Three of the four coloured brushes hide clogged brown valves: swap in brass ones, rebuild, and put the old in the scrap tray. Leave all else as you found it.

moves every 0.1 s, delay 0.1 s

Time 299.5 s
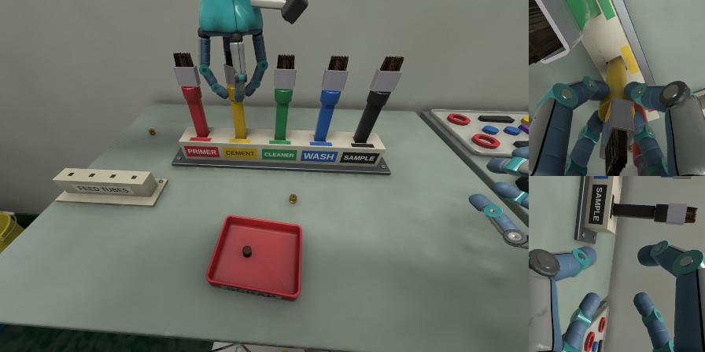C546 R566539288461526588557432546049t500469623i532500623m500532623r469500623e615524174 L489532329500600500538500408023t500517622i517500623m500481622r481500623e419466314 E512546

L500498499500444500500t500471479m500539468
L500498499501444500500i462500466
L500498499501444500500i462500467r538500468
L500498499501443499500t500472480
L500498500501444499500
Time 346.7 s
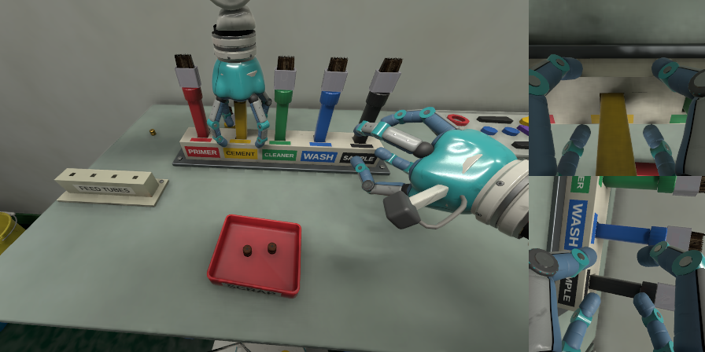C546 R536539305461526588557431545049t500469623i531500623m500531623r469500623e619525221 L490552330502600501575498566078t500546623i545500623m500455623r455500623e421479314 E512546

L499470499
L500456499
L500454499
L500458499
L500468499
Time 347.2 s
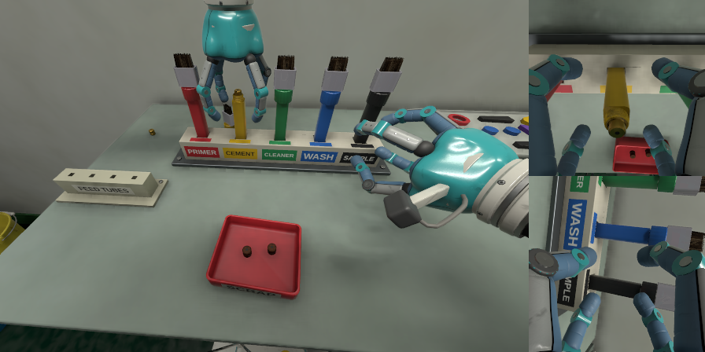C546 R536539305461526588557431545049t500469623i531500623m500531623r469500623e620525220 L489537329500600500575500566078t500546623i545500623m500455623r455500623e420470314 E512546

L500477500
L499488499
hold
hold
hold
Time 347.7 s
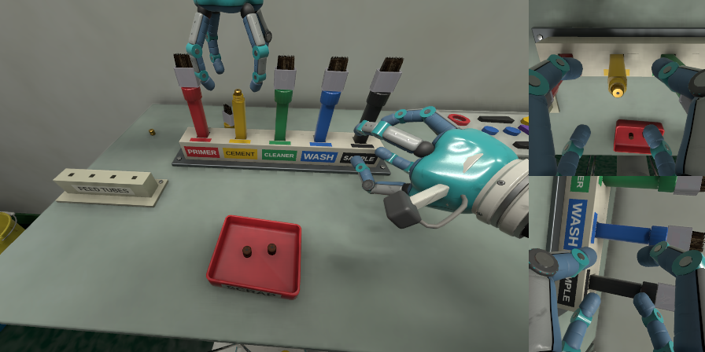C546 R537539305461526588557431546049t500469623i531500623m500531623r469500623e620525220 L489527329500600500575500566078t500546623i545500623m500455623r455500623e419465314 E512546

L500488500t500491500i492500500m500509500r509500500e500492501
L499477503500499500500t500488500i488500500m500512500r512500500e498485499
L495470513500496500500t500488500i488500500m500512500r512500500
L490471523500493500500t500489500i488500500m500511500r511500500
L486479535500491500500t500496499i494500499m500506499r505500499
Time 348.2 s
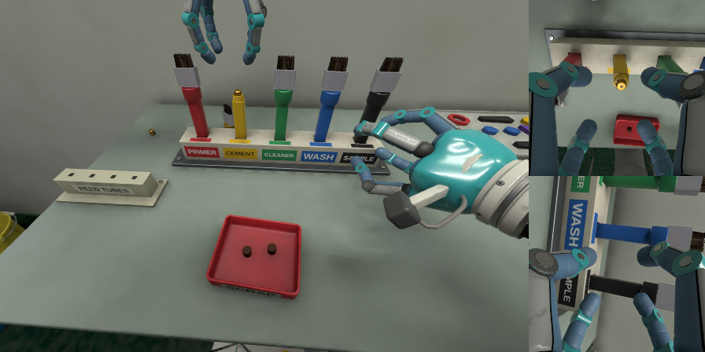C546 R536539305461526588557431545049t500469623i531500623m500531623r469500623e619525220 L488517333500600500572500569055t500534623i535500623m500465623r465500623e418460314 E512546

L483494540500491500500t500498500i497500500m500502500r502500500
L484513536500491500500t500498499i497500499m500503499r502500499
L487529530500491500500t500493498i491500497m500509498r508500498
L492539520501491500500t500499500i498500500m500501500r501500500
L495544512501491500500t500496500i493500499m500506499r506500499
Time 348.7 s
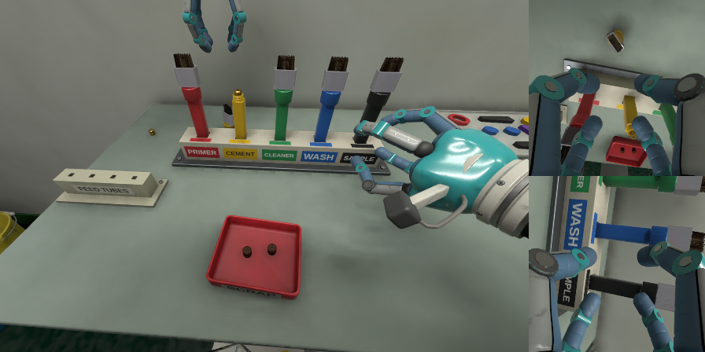C546 R537539305461526588557431546049t500469623i531500623m500531623r469500623e619525220 L480523352500600499559500581040t500527622i526500622m500474622r473500622e418462314 E512546

L497545507501491500500t500502502i503500502m500498502r498500502
L498541503501492500500t500498500i496500500m500504500r504500500
L499533501500495500500t500502500i504500501m500497501r498500501
L500523500500498500500t500501500
L500511499
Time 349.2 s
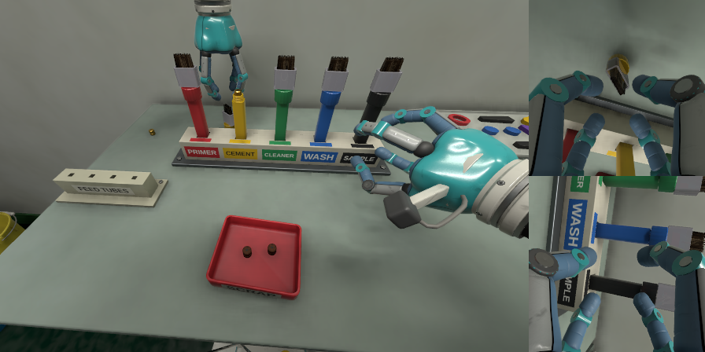C546 R537539305461526588557431546049t500469623i531500623m500531623r469500623e619525220 L479545355500600500548500588039t500527623i525500623m500474623r474500622e421474314 E512546

hold
hold
hold
L500508500
L501517500
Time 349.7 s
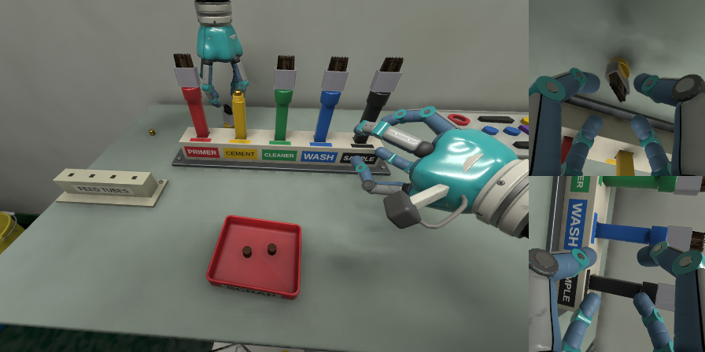C546 R537539305461526588557431545049t500469623i531500623m500531623r469500623e619525220 L479547355500600500548500588043t500528623i528500623m500472623r472500623e422476314 E512546

L501524499
L500524500
L500523499
L499521499
L500517500
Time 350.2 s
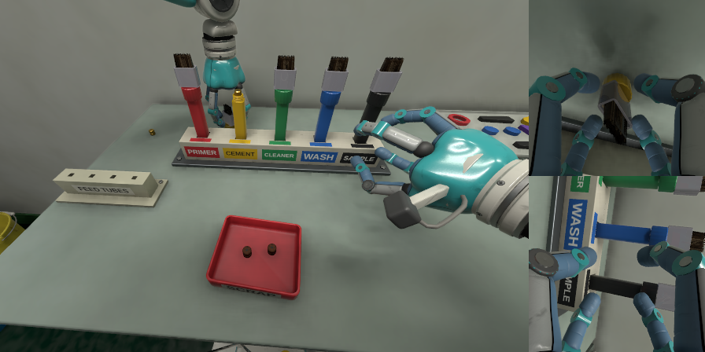C546 R537539305461526588557431546049t500469623i531500623m500531623r469500623e619525220 L479560355500600500548500588043t500528623i528500623m500472623r472500623e425482313 E512546

L500511500
L500505499
hold
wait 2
Lt500496500i495500500m500504500r504500500
hold
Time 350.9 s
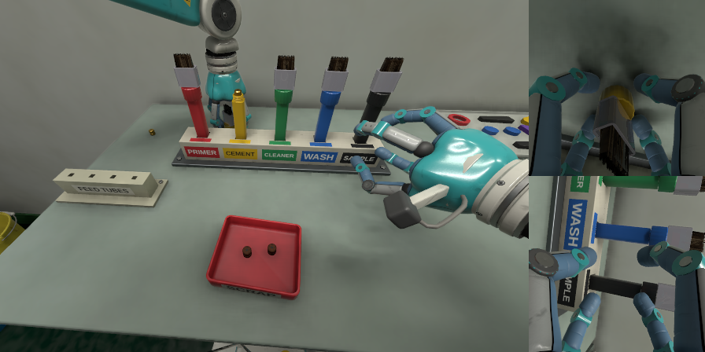C546 R536539305461526588557431546049t500469623i531500623m500531623r469500623e619525220 L479565355500600500548500588042t500528623i528500623m500472623r472500623e426486312 E512546

Lt500496500m500505500
Lt500496500i495500500m500505500r504500500
Lt500496500i495500500m500505500r504500500
Lt500496500i495500500m500505500r504500500
Lt500496500i495500500m500505500r504500500
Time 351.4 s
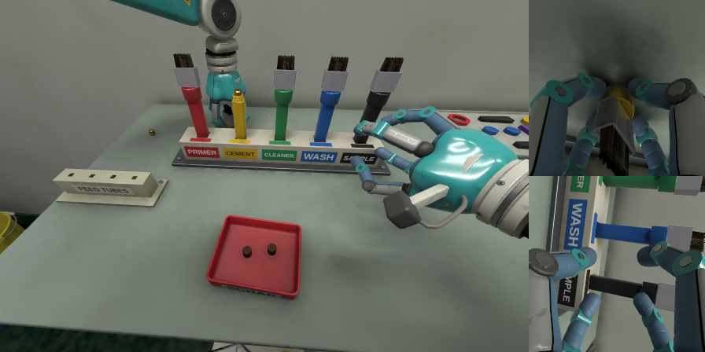C546 R537539305461526588557431546049t500469623i531500623m500531623r469500623e619525220 L479565355500600500548500588029t500521623i521500623m500479623r478500623e426486312 E512546

Lt500496500i495500500m500505500r504500500
Lt500501500i499500500m500500499r504500500
Lt500499500i498500499m500502499r501500500
Lt500489495i483500492m500517492r515500493
Lt500478488i470500481m500530482r528500482
Li470500480m500530480r528500481
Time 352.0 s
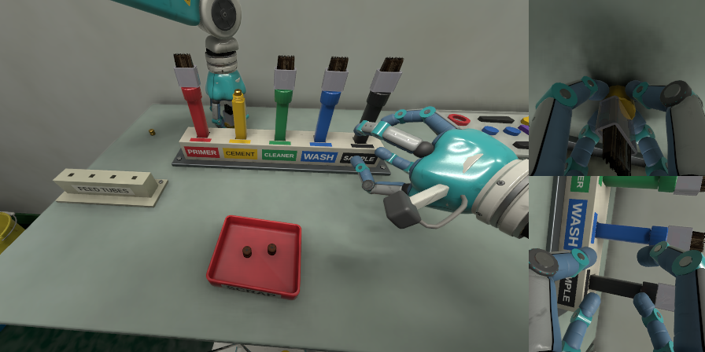C546 R537539305461526588557431546049t500469623i531500623m500531623r469500623e619525220 L479565355500600500548500588024t500519623i518500623m500482623r482500623e426486312 E512546

Lt500481489i473500483m500527483r526500484
Li475500484
Li474500484m500527483r527500483
Lt500481489i474500483m500528482r528500482
hold
L500496499t500480488i472500482m499529481r529500481
L500490499t500479488i472500481m499530480r530500480
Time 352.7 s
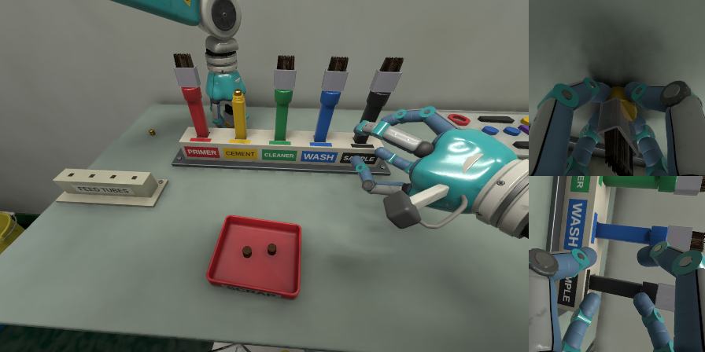C546 R537539305461526588557431546049t500469623i531500623m500531623r469500623e619525220 L479565355500600500548500588022t500518622i516500622m500482622r482500623e426486312 E512546

L500482499500498500500t500479487r531500479
L500474499500494500500i471500480m499531479
L500466498500490500500t500478487m499532479r532500478
L501459496500486500500t500478486i470500479m499532477r532500477
L502456493500484500500t500477486i469500478m499533477r533500476
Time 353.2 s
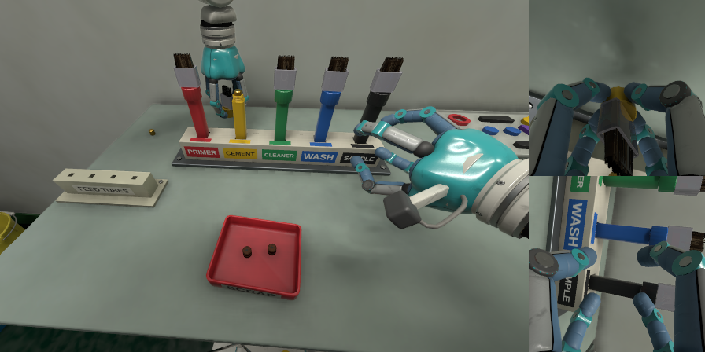C546 R537539305461526588557431546049t500469623i531500623m500531623r469500623e619525220 L479552354500600500538500593022t500518622i516500622m500483622r482500623e423480313 E512546

L503456491500483500500m499533476
L504457487500483500500t500477485i468500477m499534475r534500475
L506459483500483500500t500476484i468500476m499534474r535500474
L508463478500483500500m499535474r535500473
L511466472500483500500t500475484i467500475m498535473
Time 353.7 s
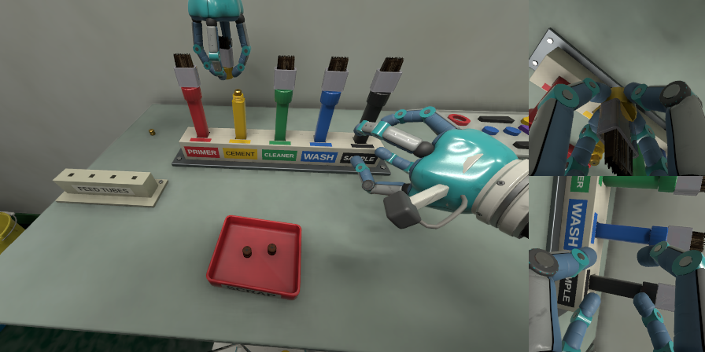C546 R537539305461526588557431546049t500469623i531500623m500531623r469500623e620525220 L482529348500600500507500600021t500517622i516500622m500483622r482500622e419468314 E512546

L512474469500484500500m498535473
L513483466500484500500m498535473
L512490469500487500500m498535473
L509495476500493500500m498535473
L506497485m498535473
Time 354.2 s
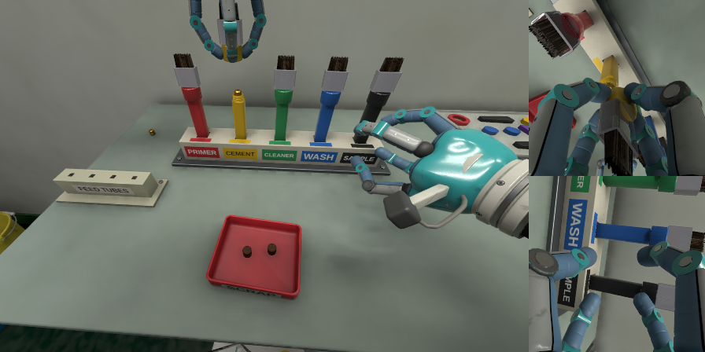C546 R536539305461526588557431545049t500469623i531500623m500531623r469500623e619525220 L488519332500600500480500598021t500517622i516500622m500483622r482500622e418461314 E512546

L502498493m498535473r536500472
Lm498535473
Lm498536473
Lt499476484m497536473r535500473
L500503500500499500500t499472481i464500470m498539467r539500467
L500509499500497500500t499472480i463500469m498540466r540500465
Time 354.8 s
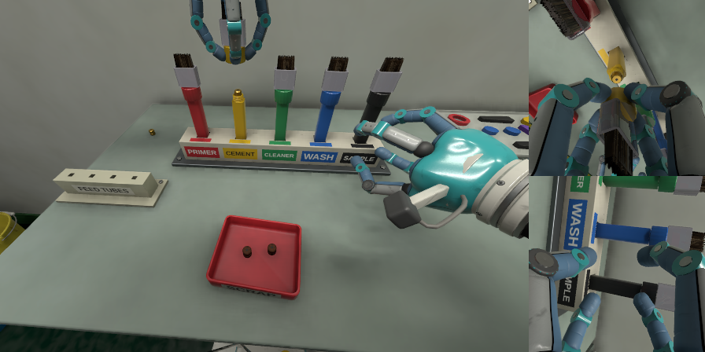C546 R536539305461526588557431546049t500469623i531500623m500531623r469500623e619525220 L489519329500600500479500598021t500517622i516500622m500483622r482500622e418460314 E512546

L500514499500496500500t499472480m498540466
L500516499500496500500t499472480m497540466
L499516499500496500500t499472480m497539466
L499514499t499472480m497540466e500505500
L500511499m497540465r540500464
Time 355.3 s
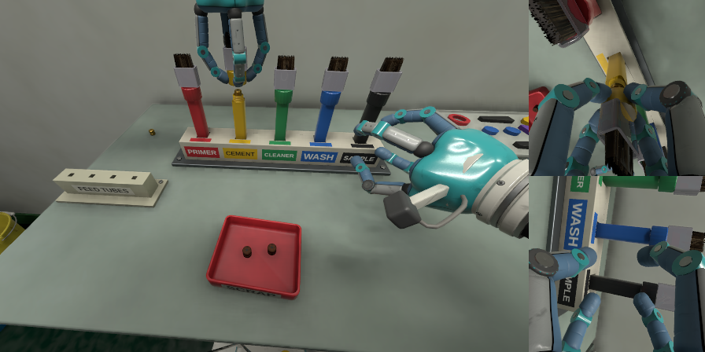C546 R537539305461526588557431546049t500469623i531500623m500531623r469500623e619525220 L489528329500600500472500596021t500517622i515500622m500483622r482500622e419465314 E512546

L500508499m497540465
L500507499t499472479m497540465
L500505499t499472479m497540465r540500465
L500503499500512500500t499472480m497540466
L500502499500534500500t499472480i464500470m497540465r539500466
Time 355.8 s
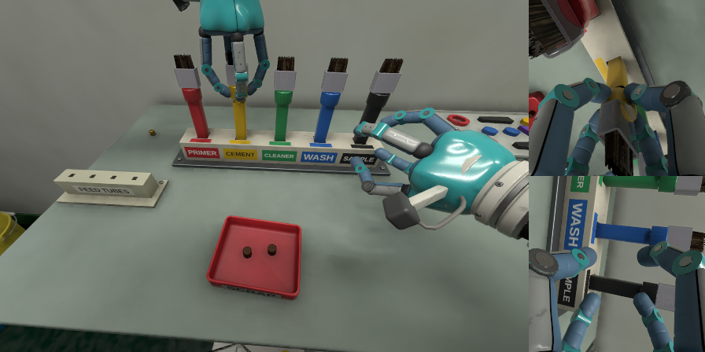C546 R537540305461526588557431546049t500469623i531500623m500531623r469500623e619525220 L489532329500600500474500597021t500517622i515500622m500483622r482500622e419467314 E512546

L500502499500550500500t499472480m497540465
L499502499499556501500t499472480m497540465r540500465
L499502499499557501500t499472480m497540465
L500502499499557500500t499472480m497540465r540500466
L500502499499557500500t499472480i464499471m497540465
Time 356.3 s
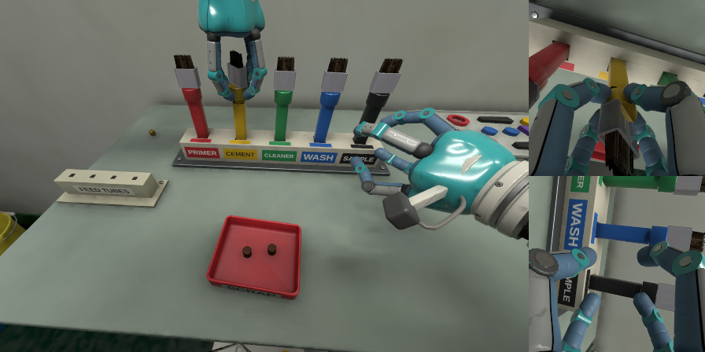C546 R536540305461526588557431545049t500469623i531500623m500531623r469500623e619525220 L489532329500600500562500578021t500517622i515500622m500483622r482500622e419467314 E512546

L499502499500556500500t499472480m497540465
L499502499500556501500t499472480m497540465
L499502499499556501500t499472480m497540465
L500502499499557501500t499472480m497540464
L500502499499557500500t499472480m497540464
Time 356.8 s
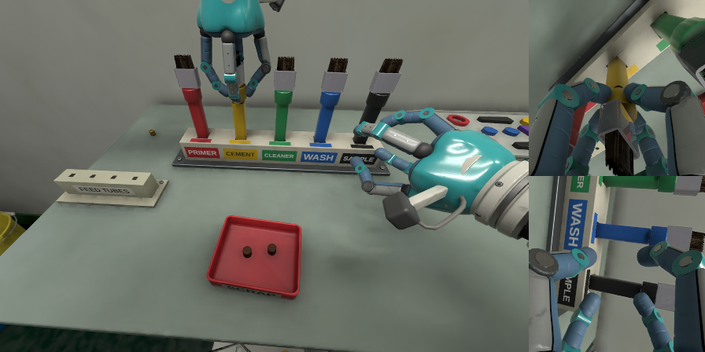C546 R536540305461526588557431545049t500469623i531500623m500531623r469500623e619525220 L489532329500600500599500486021t500517622i515500622m500483622r482500622e419467314 E512546

L499502499499556500500t499472481i465499472m496540465
L499502499499557500500t499472480i465499472m496540465r540499465
L499502499499556500500t499472480i465499472m496540465
L499502499500556501500t499472480i465499472m496540465
L499502499500557501500t499472480i465499472m496540465
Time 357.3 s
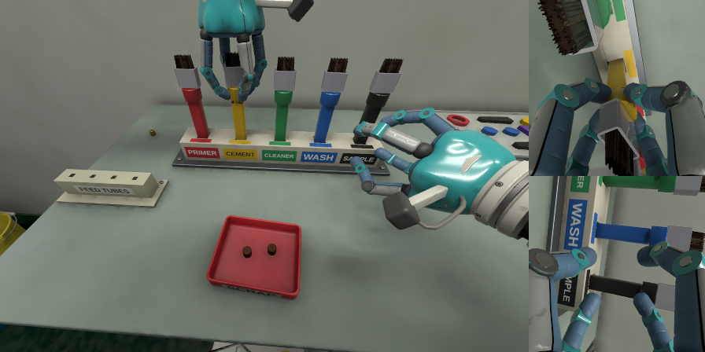C546 R536540305461526588557431545049t500469623i531500623m500531623r469500623e619525220 L489533329500600500538500407021t500517622i515500622m500483622r482500622e419467314 E512546

L499502499499557501500t499472480i465499472m496540464
L499502500499556500500t499472480m496540464
L499502500499556500500t499472480m496540464
L499501499499545501500t499472480i465499473m496540465
L500501499500522501500t499472480i465499473m496540464
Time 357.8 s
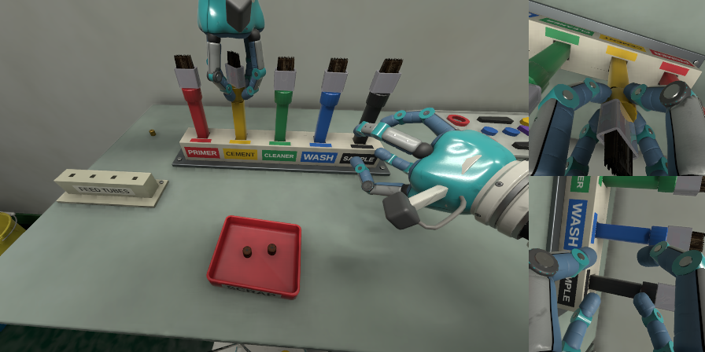C546 R537540305461526588557431545049t500469623i531500623m500531623r469500623e619525220 L489533329501600500441501420021t500517622i515500622m500483622r482500622e419466314 E512546

L500502499500506500500t499472480i465499473m496540464
Lt499472480i465499473m496540464
Lt499472480i465499473m496540464r540499465
Lt499485492i480500489m498524486r524500486
Lt500501500i499500500m500501500r501500500
Lt500501500i501500500m500499500r499500500
Lt500502500i502500500m500498500r498500500
Lt500503500i503500500m500497500r497500500
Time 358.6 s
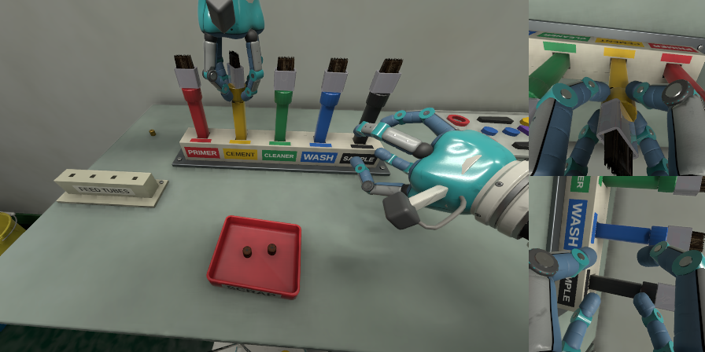C546 R537540305461526588557431545049t500469623i531500623m500531623r469500623e619525220 L489533329500600501432501426025t500519622i517500623m500481623r480500623e419466314 E512546

hold
Li502500500r498500500
Lt500501500i504500500m500497500
Lt500502500i504500500r499500500
Li504500500r499500500
L500498500500488500500m500498500r499500500e500496500
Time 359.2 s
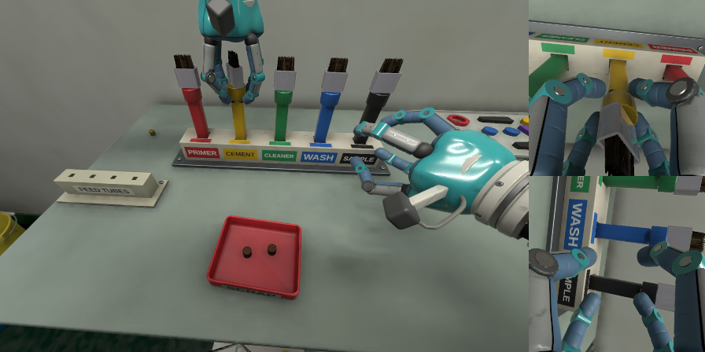C546 R536540305461526588557431545049t500469623i531500623m500531623r469500623e619525220 L489533329500600500432500427033t500523622i522500623m500477623r477500623e419467314 E512546

L500498500500466500500
L500498499500450500500t500501500
L500499499501445500500t500501500
L500499499501444500500t500501500
L500499499501444499500t500500501
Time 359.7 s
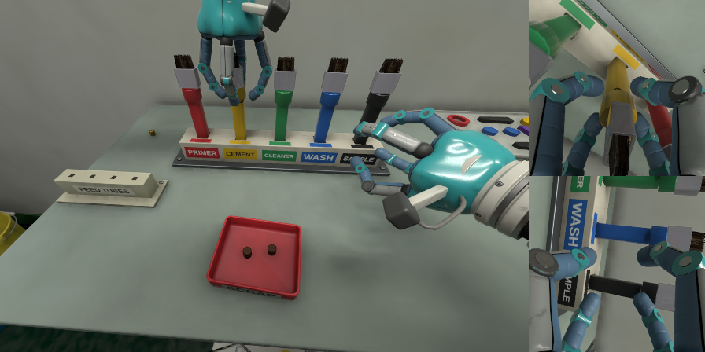C546 R537540305461526588557431545049t500469623i531500623m500531623r469500623e619525220 L489533329500600500500500400036t500525622i524500623m500475623r476500623e420466314 E512546

L499499499501445499500
L499498499500445500500
L500498499500444500500
L500499499501444500500
L500499500501443500500e500499500
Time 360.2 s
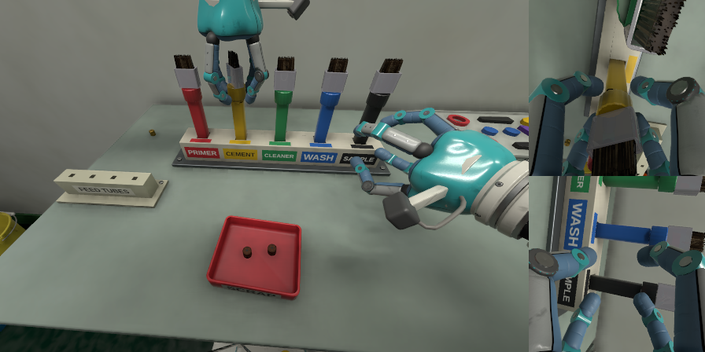C546 R536540305461526588557431546049t500469623i531500623m500531623r469500623e619525220 L489533329500600500587500450036t500525623i524500623m500475623r476500623e419467314 E512546

L500499500501445499500
L500498499501444499500
L500499499500445500500
L500499499500444500500
L500499499501444500500
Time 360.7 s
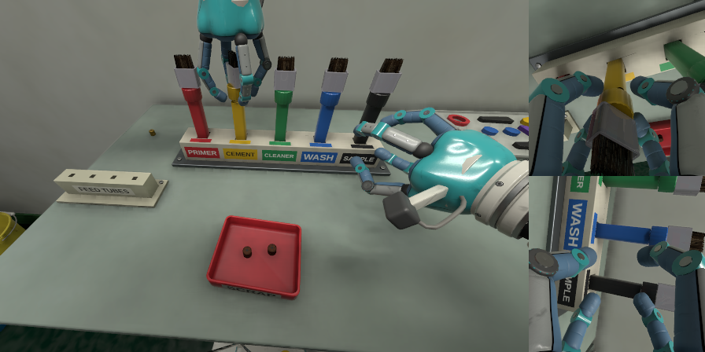C546 R536540305461526588557431545049t500469623i531500623m500531623r469500623e619525220 L489533329500600500587500549036t500525623i524500623m500475623r476500623e419467314 E512546

L499498499501444500500e499497500
L499498499501444500500
L500498499501444500500
L500499499500444499500
L500499499500445499500
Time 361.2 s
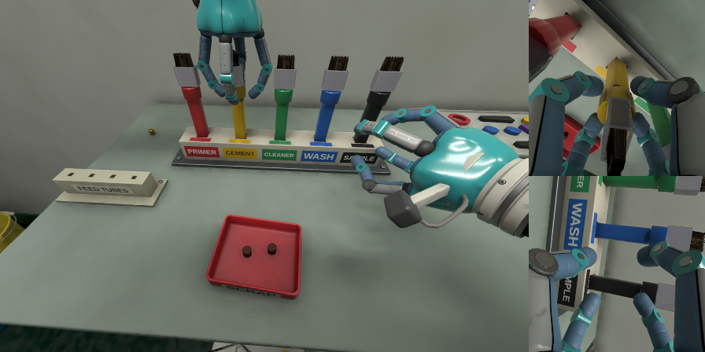C546 R537539305461526588557431545049t500469623i531500623m500531623r469500623e620525220 L489533329500600500501500600036t500525623i524500623m500475623r476500623e419466314 E512546

L500499500501444500500
L500499500501444500500
L500499499500444500500
L500498499500456500500
L500499499500479500500
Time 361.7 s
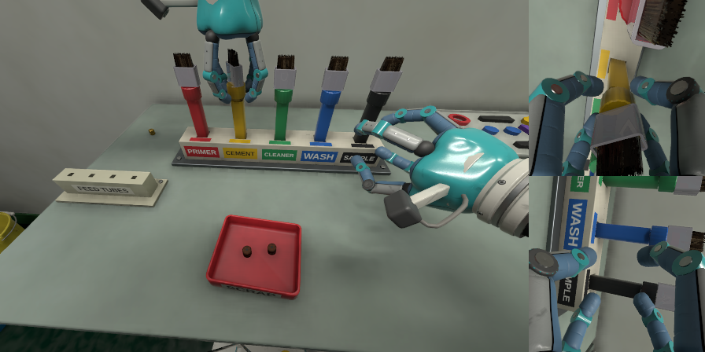C546 R537539305461526588557431545049t500469623i531500623m500531623r469500623e620525220 L489533329500600500415500553036t500525623i524500623m500475623r476500623e419468314 E512546

hold
hold
L500499500500500500500
hold
L500498499
hold
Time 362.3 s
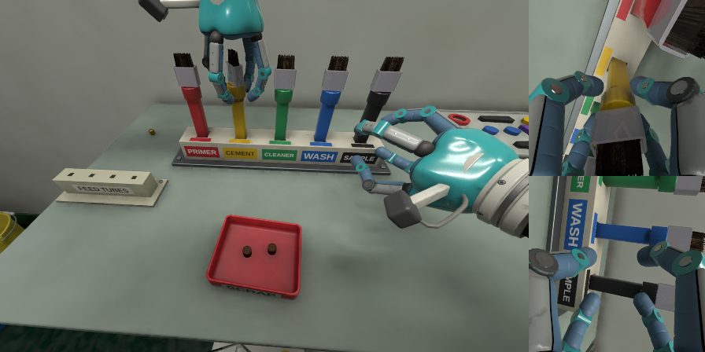C546 R536539305461526588557431546049t500469623i531500623m500531623r469500623e620525220 L489533329500600500410500544036t500525623i524500623m500475623r476500623e419468314 E512546

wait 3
L499496499t500495500i496500500m500504500r505500500
L499495500501501500500
L500496500500503500500t500494500m500504500
L500498499500508500500t500494500i496500500m500504500r505500500
L500498499500526500500t500495500i496500500m500504500r505500500
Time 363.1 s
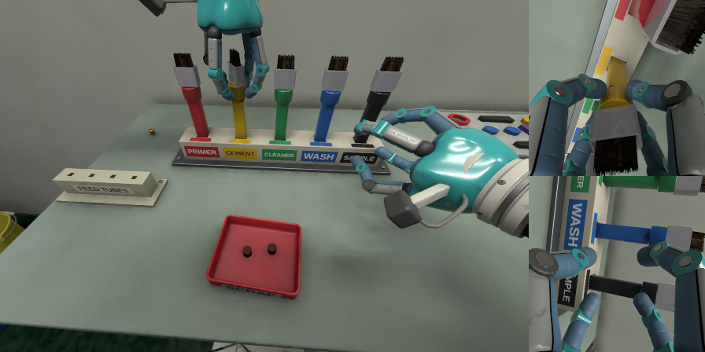C546 R536539305461526588557431545049t500469623i531500623m500531623r469500623e620525220 L489532329500600500412500547027t500519623i521500623m500479623r480500623e419467314 E512546

L499498499500545500500t500500499i496500500m500499500r505500500
L500499499499553500500t500493496i491500496m500510496r509500496
L500499499499556500500t500480489i475500485m500527485r526500484
L500499499500555500500t500471480i463500470m500539470r537500469
L500498499500556500500t500470478i461500466m500540466r539500465
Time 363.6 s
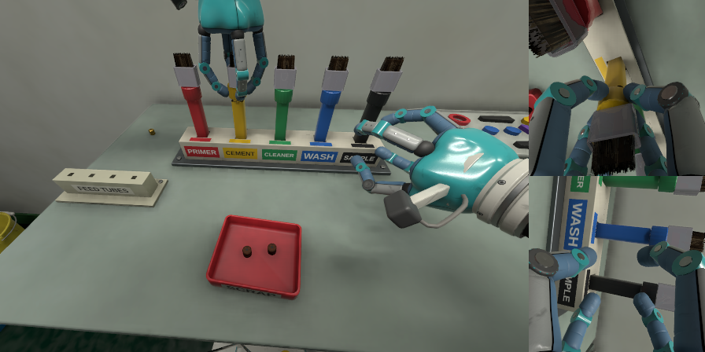C546 R537539305461526588557431546049t500469623i531500623m500531623r469500623e620525220 L489532329500600500479500598022t500516623i518500622m500481623r483500623e419467314 E512546

L500498499500556501500e500496500
L500498499500556501500i462500468r538500467
L500499499499556500500m500539468
L500499499499555500500
L499498500500556500500
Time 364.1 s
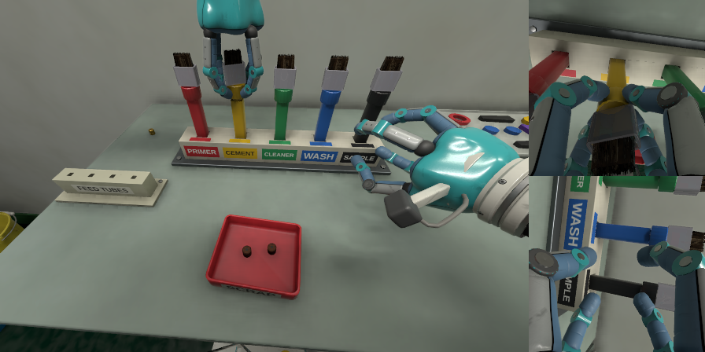C546 R536539305461526588557431546049t500469623i531500623m500531623r469500623e620525220 L489532329500600500574500568021t500515622i518500622m500481622r484500622e419466314 E512546

L500498499500556500500
L500498499500555500500
L500499499499555500500
L499499500499556501500
L499498500500556501500
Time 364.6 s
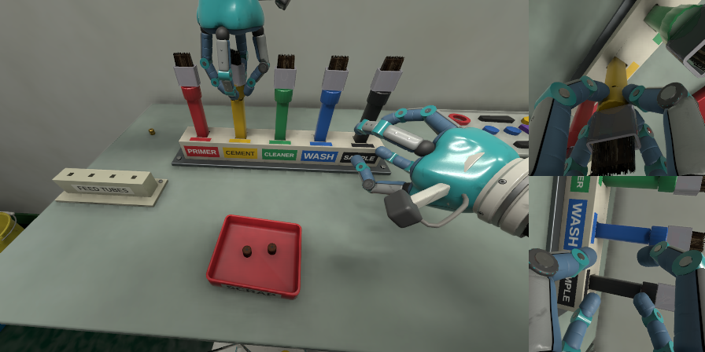C546 R537539305461526588557431545049t500469623i531500623m500531623r469500623e620524220 L489532329500600500596500471021t500515622i518500622m500481622r484500622e419466314 E512546

L500498499500556500500
L500498499500556500500e500496500
L500499499499555500500
L500499500499556500500
L500499500500556500500
